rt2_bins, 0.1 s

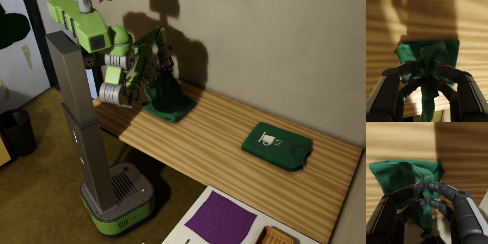R 338 16 223, 11 14 -98, -35 93 10, 1, tips 18 -9 143, 18 7 143, -18 10 144, -18 -8 143. L 526 92 222, 7 -20 -98, 33 -92 21, 3, tips 18 9 143, 18 -9 143, -18 -7 143, -18 10 143. Base. Camera -470 -1474 1305, 45 63 -64, 81 -58 0

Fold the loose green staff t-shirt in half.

0 127 132 122 127 129 128 255 128 128 128 128 128 128 128 128 128 128 128 128 128 133 122 127 127 128 255 128 128 128 128 128 128 128 128 128 128 128 128 128 128 128
